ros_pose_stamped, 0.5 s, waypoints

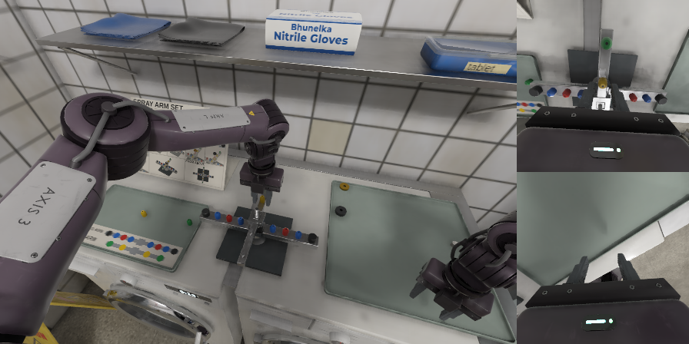R 370 -369 77, 0 0 -100, -63 -77 0, 55. L 588 47 138, 0 -1 -100, -17 -99 1, 30. Base. Camera 140 6 676, 72 8 -69, 11 -99 0
right_pose: {position: {x: 0.3698, y: -0.3688, z: 0.0770}, orientation: {x: -0.942, y: 0.336, z: 0.001, w: 0.001}}
right_gripper: {position: 0.0546}
left_pose: {position: {x: 0.5879, y: 0.0469, z: 0.1379}, orientation: {x: 0.996, y: -0.086, z: 0.001, w: 0.004}}
left_gripper: {position: 0.0300}
base: {forward: 0.0000, left: 0.0000, turn_left: 0.000}

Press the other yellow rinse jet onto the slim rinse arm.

right_pose: {position: {x: 0.3689, y: -0.3683, z: 0.0774}, orientation: {x: -0.942, y: 0.336, z: 0.000, w: 0.001}}
left_pose: {position: {x: 0.5882, y: 0.1259, z: 0.1441}, orientation: {x: 0.996, y: -0.085, z: 0.001, w: 0.004}}
base: {forward: 0.0001, left: 0.0000, turn_left: 0.000}
